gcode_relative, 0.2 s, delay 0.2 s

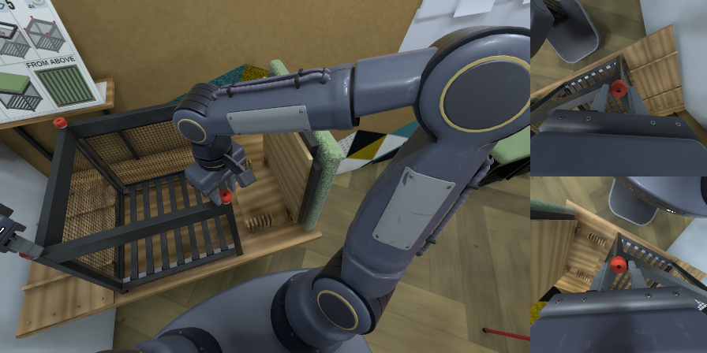R 336 -51 417, 0 0 -100, -46 89 0, 36. L 362 344 417, 0 0 -100, 55 83 0, 36. Base. Camera 39 -27 881, 53 -22 -82, -38 -92 0

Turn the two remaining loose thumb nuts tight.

T2 G91 G1 X-0.2 Y-0.8 Z0.1
